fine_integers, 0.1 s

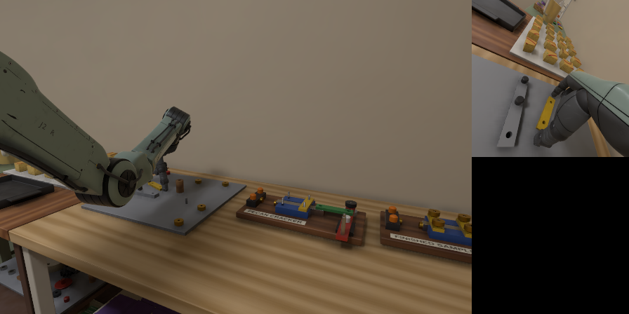R 715 245 28, 0 0 -100, 34 94 0, 67, tips 19 -3 149, 19 115 150, 8 52 89, -13 48 80. Base. Camera -17 -432 362, 87 43 -24, 44 -90 0
71460,24490,2839,5418,30935,37,6692,1898,-253,14872,1912,11478,15005,801,5219,8925,-1324,4819,7955,0,0,0

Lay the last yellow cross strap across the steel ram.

71527,24366,3425,5418,30932,38,6684,1907,-241,14875,1919,11472,15009,803,5224,8869,-1326,4817,7883,1,0,-1
